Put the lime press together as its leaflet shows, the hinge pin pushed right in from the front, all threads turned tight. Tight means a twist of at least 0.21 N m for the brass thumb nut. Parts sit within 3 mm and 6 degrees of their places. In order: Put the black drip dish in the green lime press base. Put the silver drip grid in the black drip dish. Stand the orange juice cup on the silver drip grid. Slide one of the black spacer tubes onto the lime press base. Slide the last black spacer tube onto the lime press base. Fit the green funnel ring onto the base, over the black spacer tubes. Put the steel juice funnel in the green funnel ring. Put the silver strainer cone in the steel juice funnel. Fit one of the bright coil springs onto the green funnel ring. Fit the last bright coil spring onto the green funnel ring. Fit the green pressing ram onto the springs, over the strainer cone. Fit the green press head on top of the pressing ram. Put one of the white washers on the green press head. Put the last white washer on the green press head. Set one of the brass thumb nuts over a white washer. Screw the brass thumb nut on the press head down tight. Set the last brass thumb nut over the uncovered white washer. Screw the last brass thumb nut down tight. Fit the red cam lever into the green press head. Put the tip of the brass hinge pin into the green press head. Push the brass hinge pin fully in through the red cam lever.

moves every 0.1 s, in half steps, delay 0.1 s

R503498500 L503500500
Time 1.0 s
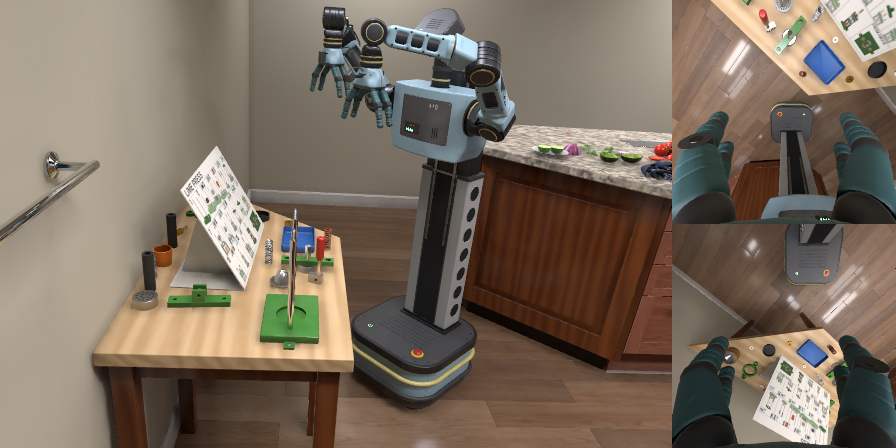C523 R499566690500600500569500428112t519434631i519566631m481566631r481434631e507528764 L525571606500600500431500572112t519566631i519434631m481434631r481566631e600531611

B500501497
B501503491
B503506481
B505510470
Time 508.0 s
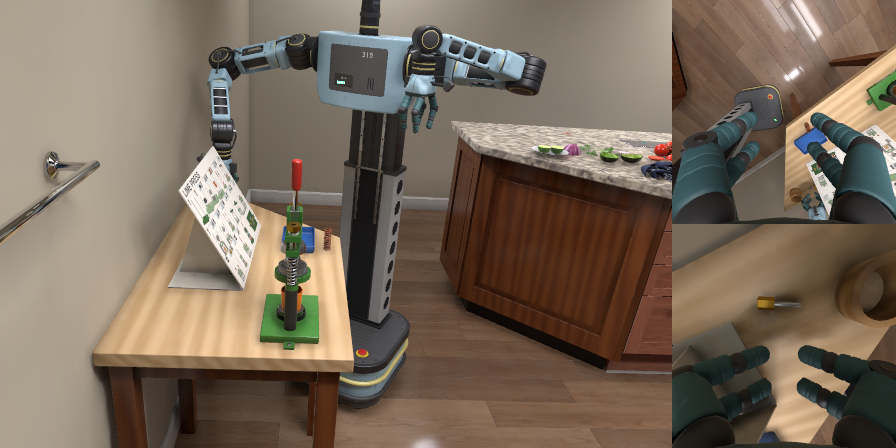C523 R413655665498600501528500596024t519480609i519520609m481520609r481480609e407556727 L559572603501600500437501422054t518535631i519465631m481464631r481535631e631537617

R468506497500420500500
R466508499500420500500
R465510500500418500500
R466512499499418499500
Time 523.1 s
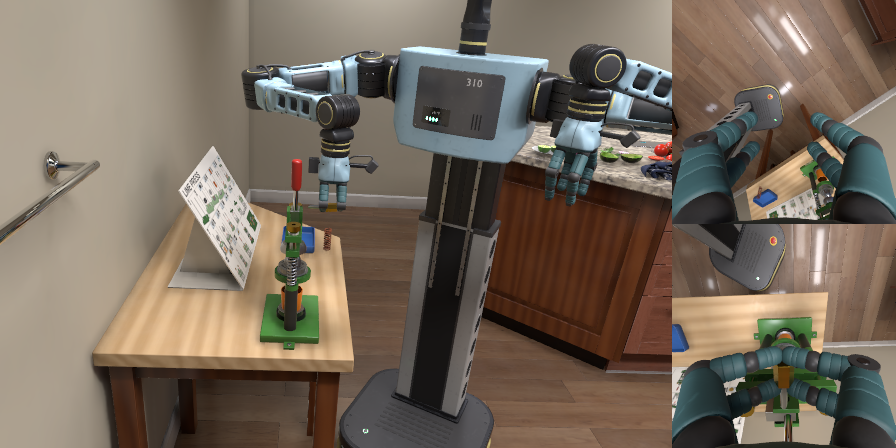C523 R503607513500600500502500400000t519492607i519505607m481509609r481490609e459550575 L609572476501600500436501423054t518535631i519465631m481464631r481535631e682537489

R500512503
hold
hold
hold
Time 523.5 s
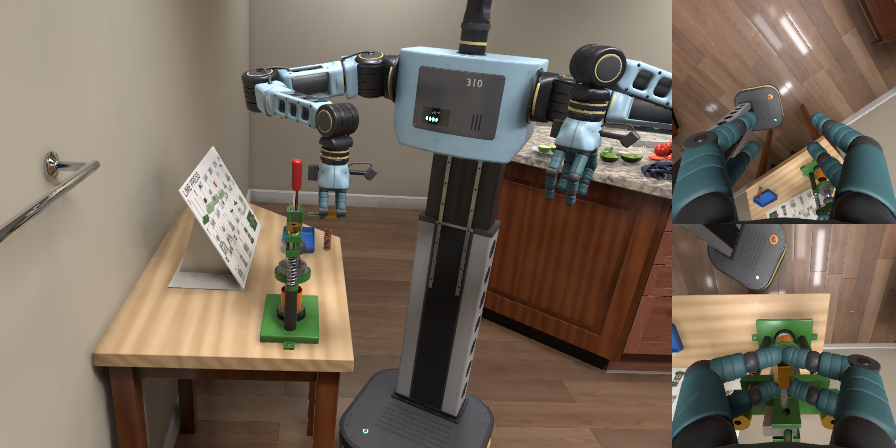C523 R503609514500600500503500400000t519492607i519505607m481509609r481490609e459552576 L609572476501600500436501423054t518535631i519465631m481464631r481535631e682537489

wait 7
R499500501500500503500
R497502500500498506500
R494504500500498508500
R492504500
R489502502
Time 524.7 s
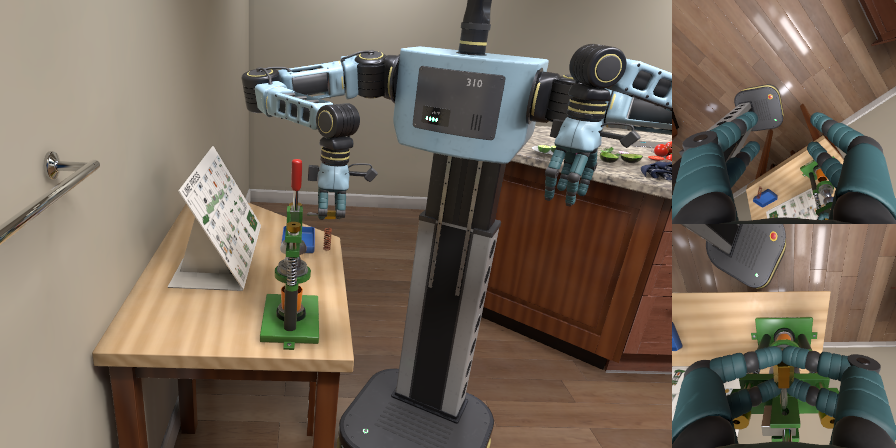C523 R503610513498600500503500400000t519492607i519505607m481509609r481490609e459552575 L609572476501600500436501423054t518535631i519465631m481464631r481535631e682537489

R487500501
R486500502
R487500501
R487498501
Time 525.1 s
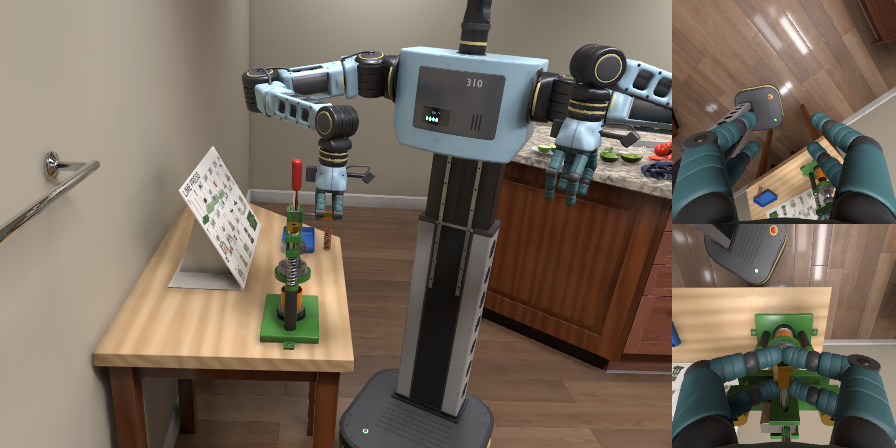C523 R501610513496600500504500400000t519492607i519505607m481509609r481490609e459552576 L609572476501600500436501423054t518535631i519465631m481464631r481535631e682537489

R487498501
R486498502
R486500502
R487500504
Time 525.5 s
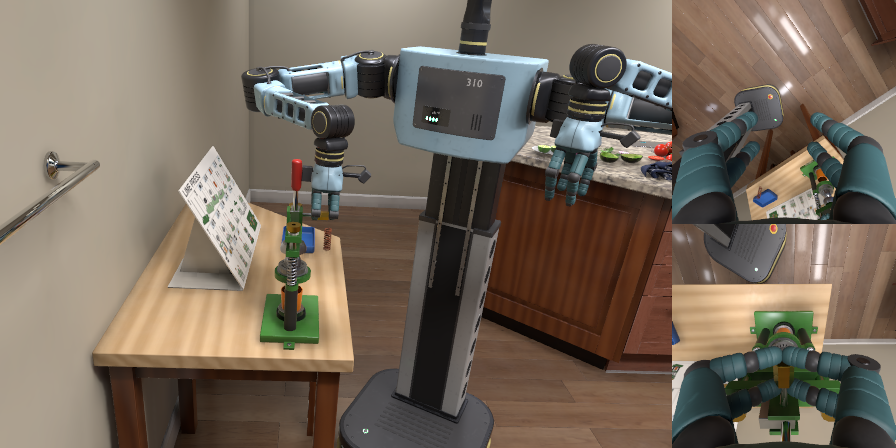C523 R499610513496600500504500400000t519492607i519505607m481509609r481490609e458551577 L609572476501600500436501423054t518535631i519465631m481464631r481535631e682537489

R489498502
R487498501
R487498501
R489498502
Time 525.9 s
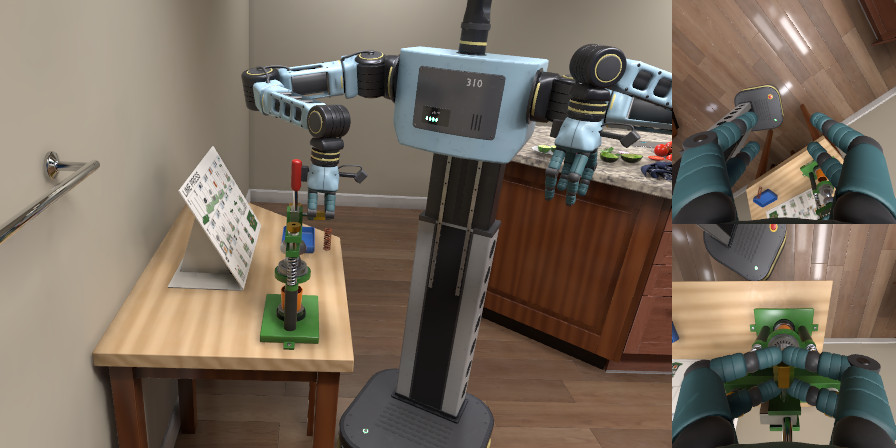C523 R497610513496600500504500400000t519492607i519505607m481509609r481490609e458551578 L609572476501600500436501423054t518535631i519465631m481464631r481535631e682537489

hold
hold
R499500501
hold
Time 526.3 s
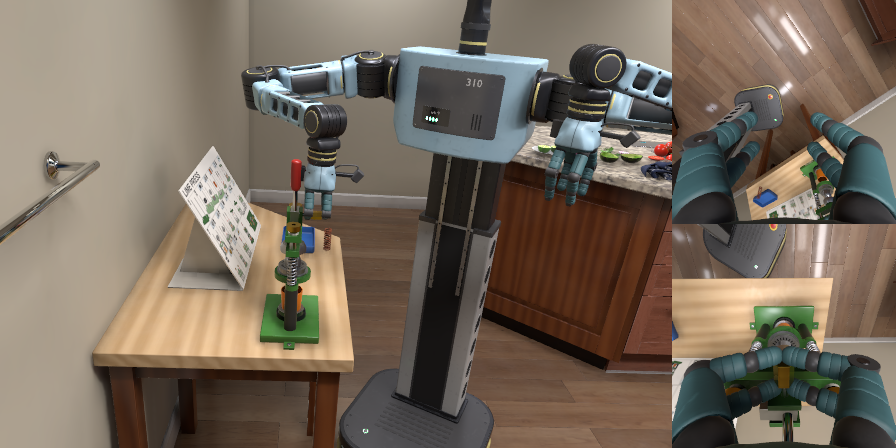C523 R495610513496600500504500400000t519492607i519505607m481510609r481490609e458551579 L609572476501600500436501423054t518535631i519465631m481464631r481535631e682537489

hold
hold
Ri500500499m500496497r500504497
Rt500496501i500505501m500501499r500499499
Rt500490502i500512502m500508500r500492500
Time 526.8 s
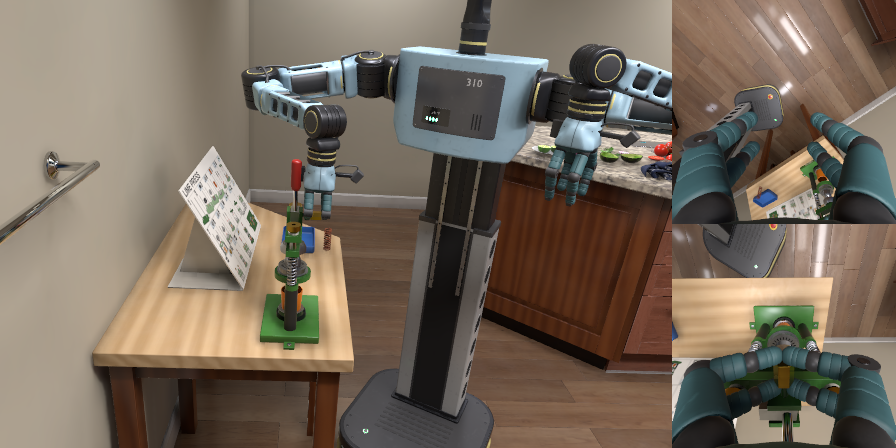C523 R495610513496600500504500400000t519492607i519506607m481510609r481490609e458551579 L609572476501600500436501423054t518535631i519465631m481464631r481535631e682537489

Rt500488502i500515502m500511500r500489500
Rt500491501i500513501m500511500
Ri500510500m500509499
Ri500504500m500503500
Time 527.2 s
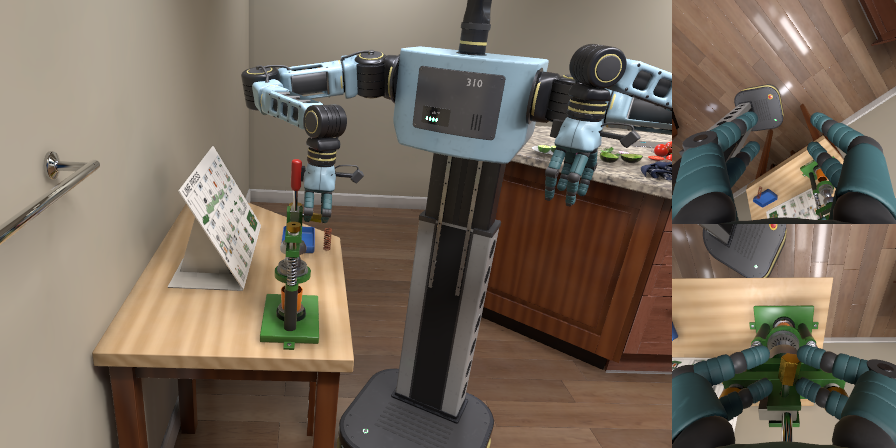C523 R495610513496600500504500400025t519479609i519521609m481521609r481480609e458551579 L609572476501600500436501423054t518535631i519465631m481464631r481535631e682537489

Ri500501500
R503498503i500498500m500499500
R514498503m500499500
R522500504
R528500504
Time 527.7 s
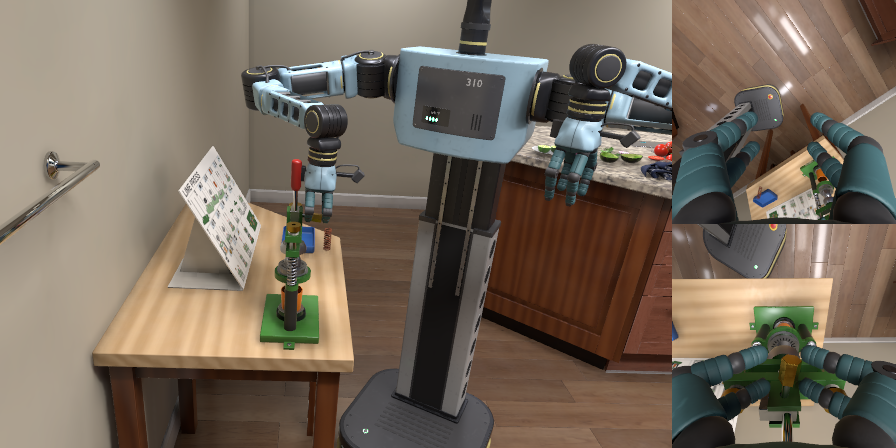C523 R496610513496600500504500400027t519478609i519522609m481522609r481479609e458551578 L609572476501600500436501423054t518535631i519465631m481464631r481535631e682537489

R527500502
R518500502
hold
hold
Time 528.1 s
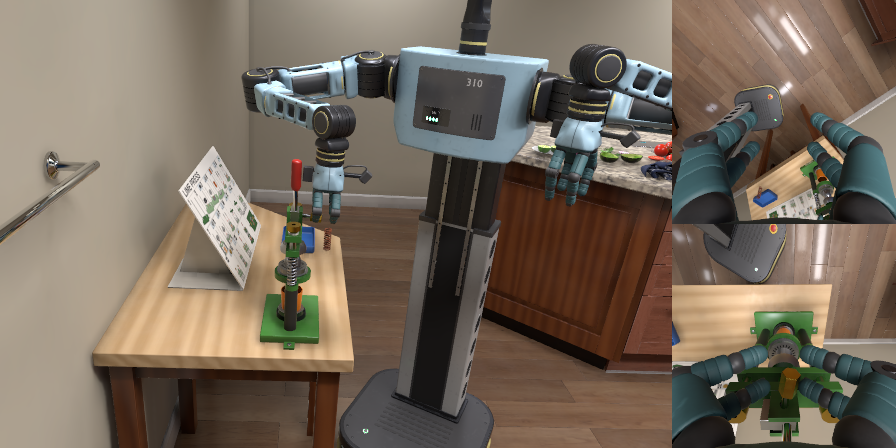C523 R500610513496600500504500400027t519478609i519521609m481522609r481479609e458552576 L609572476501600500436501423054t518535631i519465631m481464631r481535631e682537489

Rt500510500i500491500m500490500r500509500
Rt500502499i500498499m500498499r500502499
Rt500502500i500498500m500498500r500502500
Rt500505500i500495500m500495500r500505500
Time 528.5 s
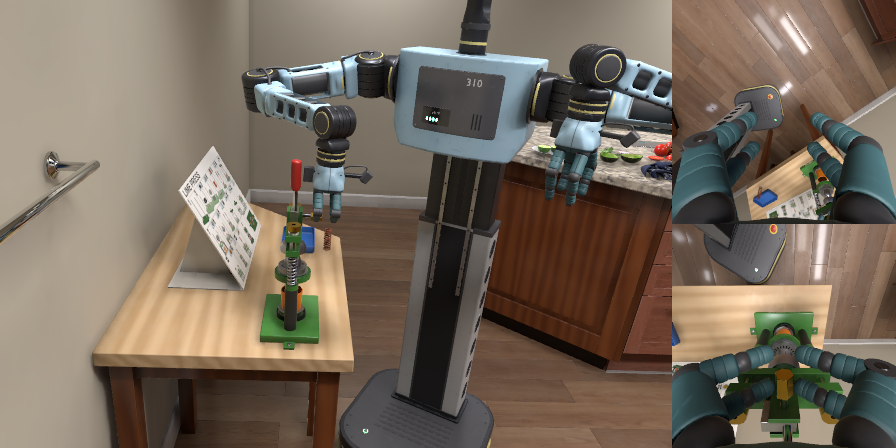C523 R500610513496600500504500400018t519483609i519517609m481517609r481483609e459552576 L609572476501600500436501423054t518535631i519465631m481464631r481535631e682537489

Rt500505500i500495500m500495500r500505500
Rt500505500i500495500m500495500r500505500
Rt500501499i500499499m500499499r500501499
Rt500502498i500497498m500496497r500504497
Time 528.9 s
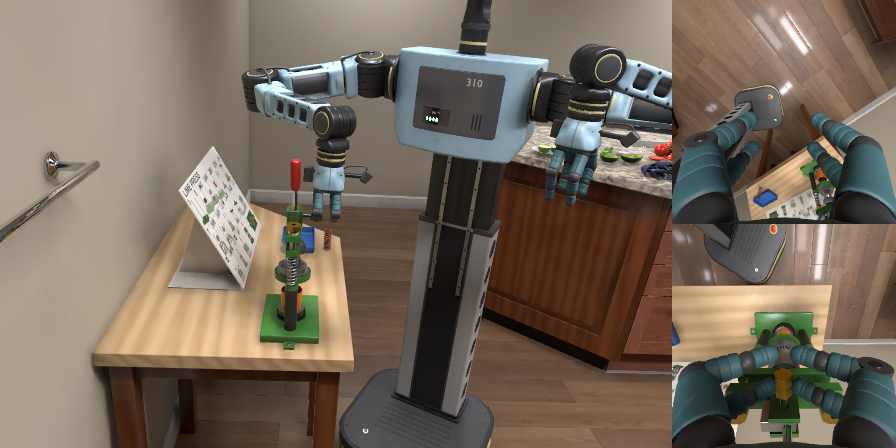C523 R500610513496600500504500400009t519488609i519513609m481515610r481485610e459552576 L609572476501600500436501423054t518535631i519465631m481464631r481535631e682537489

Rt500503497i500495496m500493495r500507495
Rt500503497i500494496m500492494r500508494
Ri500496497
Rm500493495r500507495
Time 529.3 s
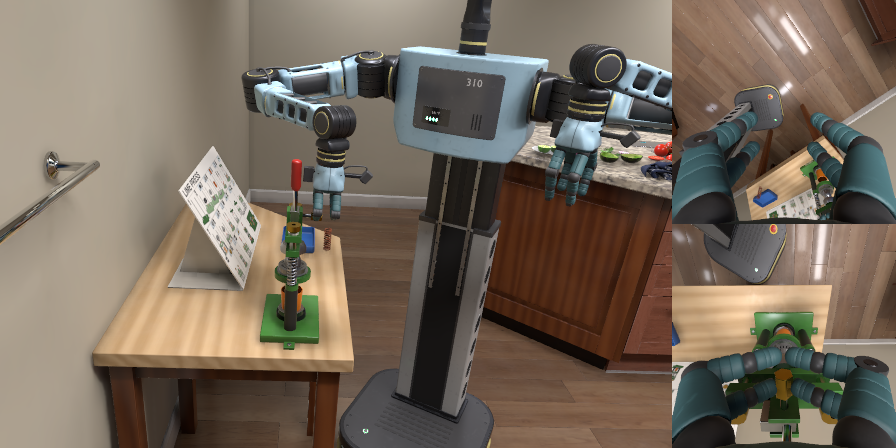C523 R500610513496600500504500400001t519491606i519508605m481514608r481486608e459552576 L609572476501600500436501423054t518535631i519465631m481464631r481535631e682537489

hold
hold
Ri500500501
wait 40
R497498503
R491498502
R489498502
R487498501
R487498501
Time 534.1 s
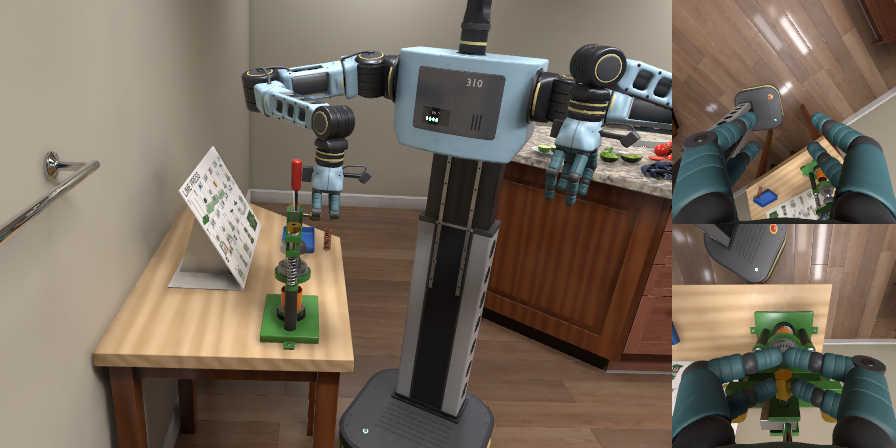C523 R499610513496600500504500400000t519491605i519507605m481514608r481486608e458551577 L609572476501600500436501423054t518535631i519465631m481464631r481535631e682537489

R487500501
R489500502
R489500502
R486498502
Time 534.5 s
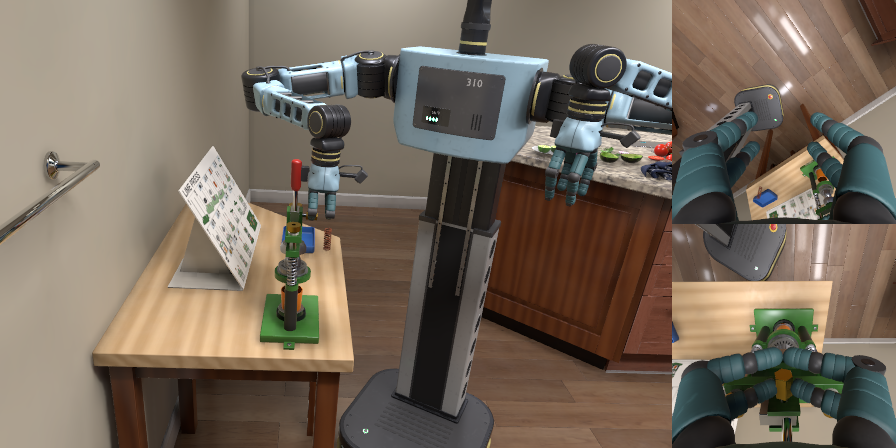C523 R497610513496600500504500400000t519491605i519507605m481514608r481486608e458551578 L609572476501600500436501423054t518535631i519465631m481464631r481535631e682537489

hold
R491500502
hold
hold
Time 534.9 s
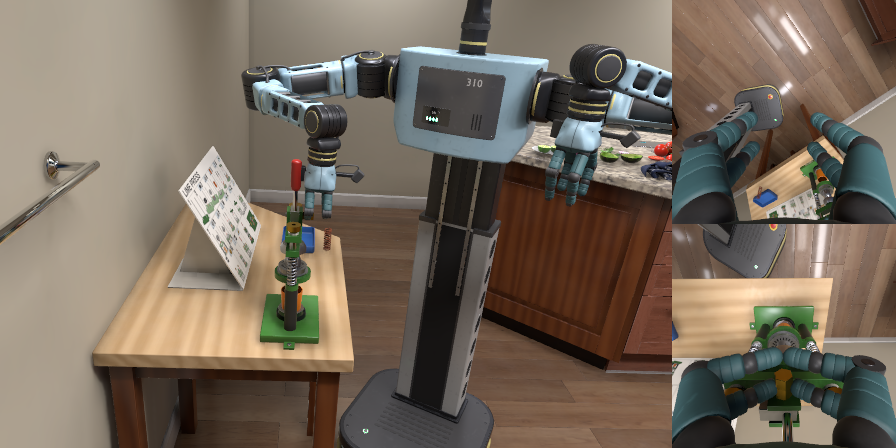C523 R495610513496600500504500400000t519491605i519507605m481514608r481486608e458551579 L609572476501600500436501423054t518535631i519465631m481464631r481535631e682537489

hold
hold
Rt500499501i500501500m500494496r500506496
Rt500495502i500505501m500498498r500501498
Rt500490503i500512503m500505500r500495500
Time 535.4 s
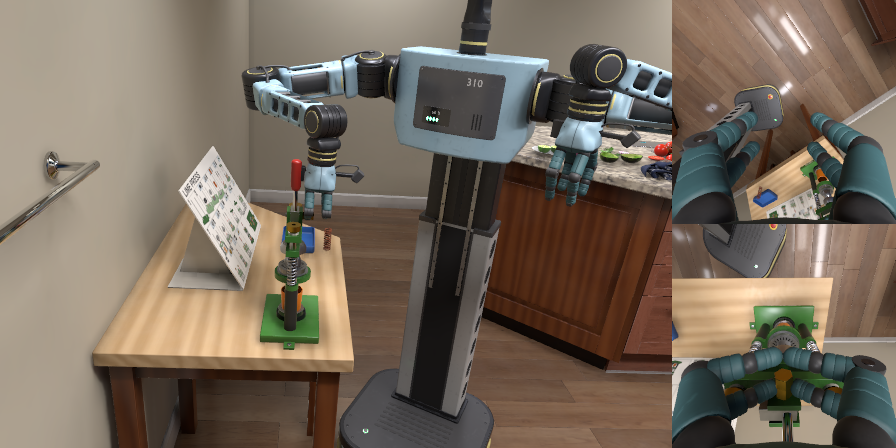C523 R495610513496600500504500400001t519491606i519508605m481514608r481486608e458551579 L609572476501600500436501423054t518535631i519465631m481464631r481535631e682537489

Rt500488503i500513504m500508501r500492501
Rm500508501r500492501
Rm500505501r500495501
Ri500503500
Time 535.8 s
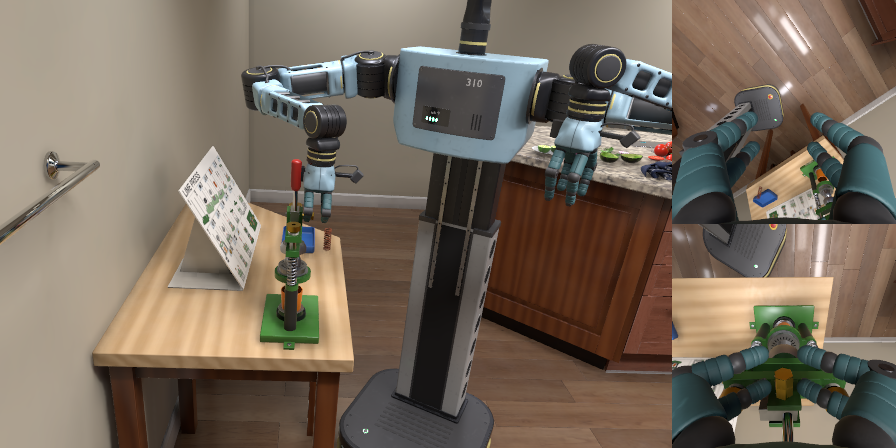C523 R495610513496600500504500400026t519479609i519520609m481521609r481479609e458551579 L609572476501600500436501423054t518535631i519465631m481464631r481535631e682537489

hold
R504494502t500494503i500507503m500506503r500494503
R513486502i500506503
R524476502
R539466504m500502501r500498501
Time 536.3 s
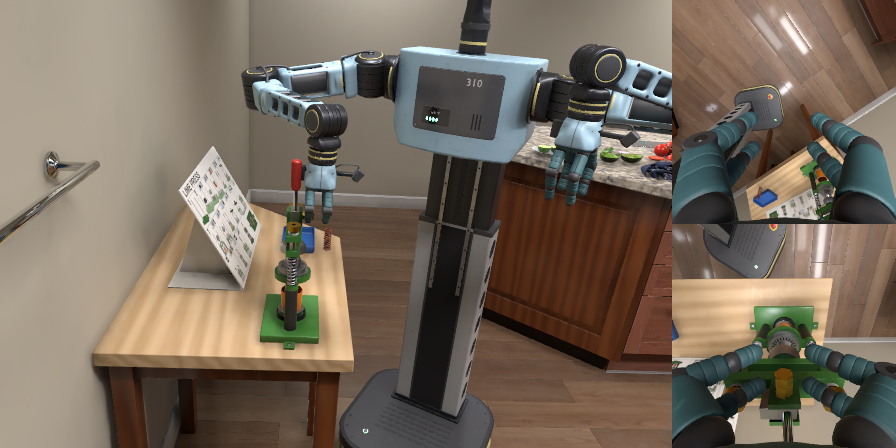C523 R496609513496600500504500400038t519473612i519527612m481527611r481473611e458551579 L609572476501600500436501423054t518535631i519465631m481464631r481535631e682537489

R552458504
R566450504
R576446506
R582444506
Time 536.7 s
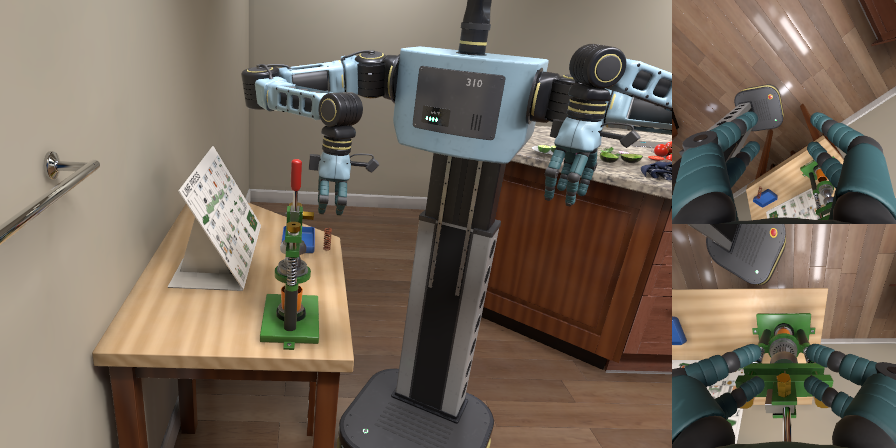C523 R504603513496600500504500400039t519472612i519528612m481528612r481472612e459550575 L609572477501600500436501423054t518535631i519465631m481464631r481535631e682537489

R585444506
R585444506e524480432
R585442506e527476429
R586442505e533476426
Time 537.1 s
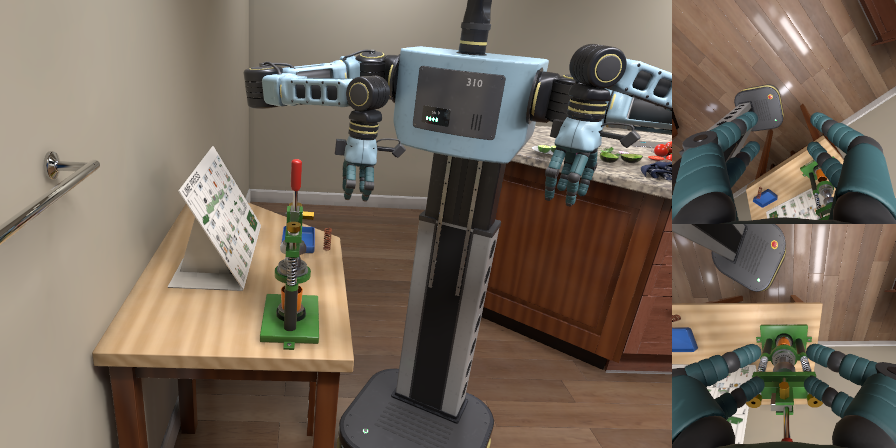C523 R517594514496600500504500400039t519472612i519528612m481528612r481472612e461548565 L609572476501600500436501423054t518535631i519465631m481464631r481535631e682537489

R576450506e534478433
R554466505
hold
R508492503
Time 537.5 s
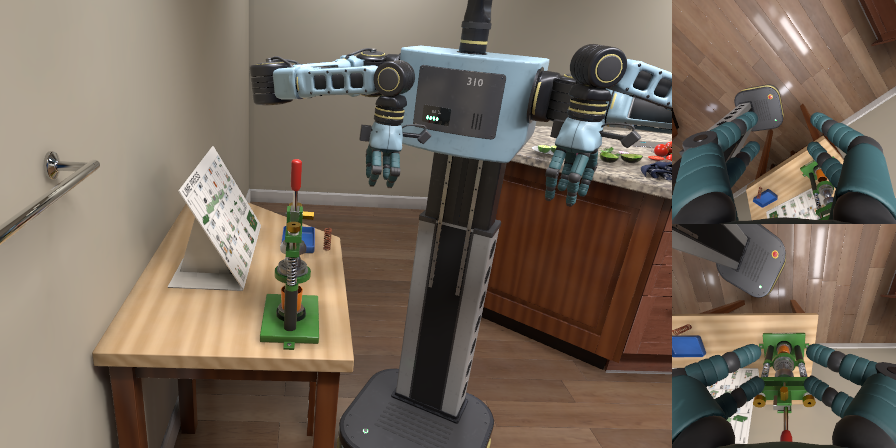C523 R528587514496600500504500400039t519472612i519528612m481528612r481472612e466544554 L610572476501600500436501423054t518535631i519465631m481464631r481535631e682537489

hold
hold
hold
R500500503
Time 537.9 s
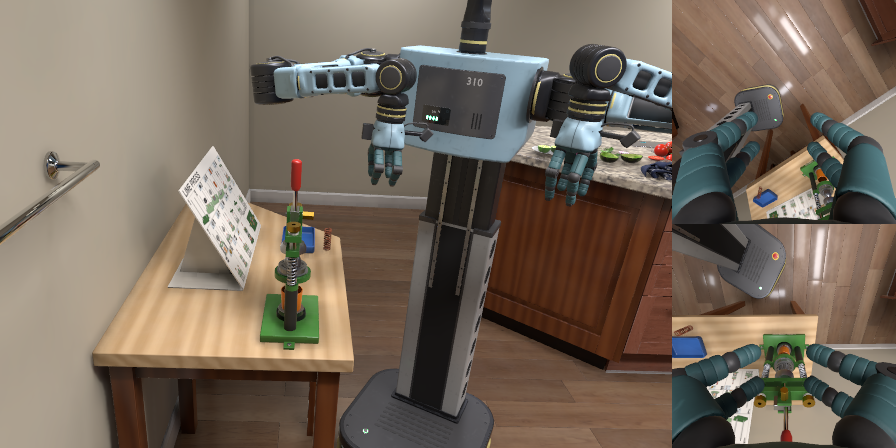C523 R529586514496600500504500400039t519472612i519528612m481528612r481472612e467544554 L609572476501600500436501423054t518535631i519465631m481464631r481535631e682537489

hold
hold
R498502504
hold
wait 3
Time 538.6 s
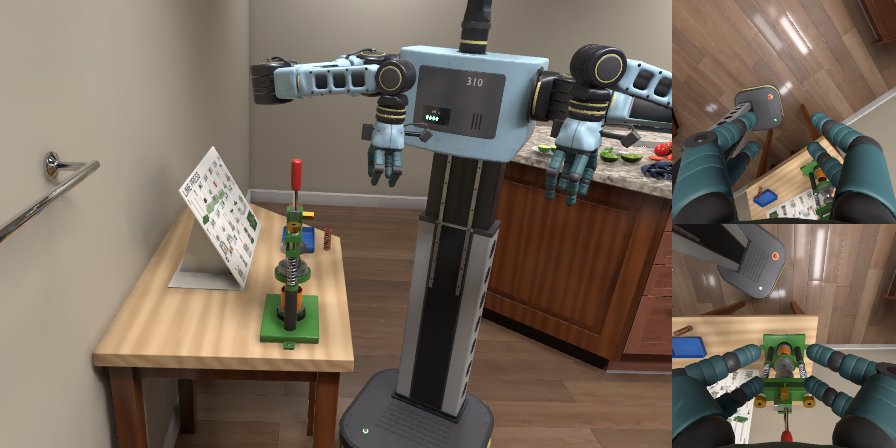C523 R529587514496600500504500400039t519472612i519528612m481528612r481472612e466544554 L609572476501600500436501423054t518535631i519465631m481464631r481535631e682537489

hold
hold
hold
hold
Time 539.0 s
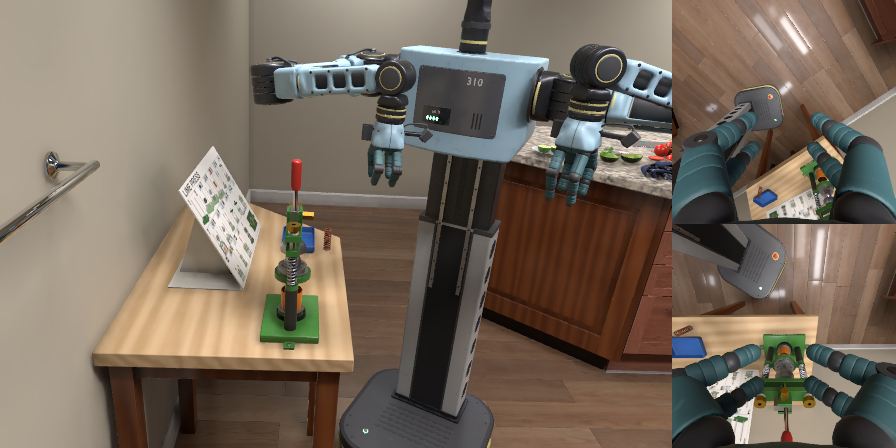C523 R529587514496600500504500400039t519472612i519528612m481528612r481472612e466544554 L609572476501600500436501423054t518535631i519465631m481464631r481535631e682537489

hold
hold
hold
hold
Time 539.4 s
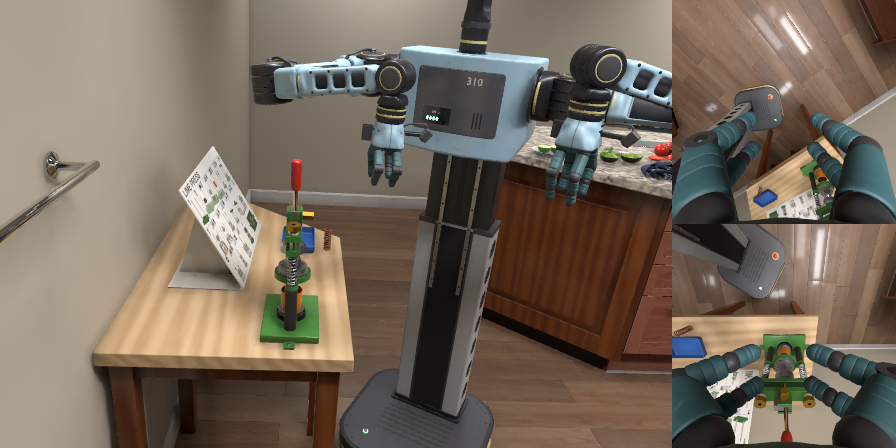C523 R529587514496600500504500400039t519472612i519528612m481528612r481472612e466544554 L609572476501600500436501423054t518535631i519465631m481464631r481535631e682537489

done
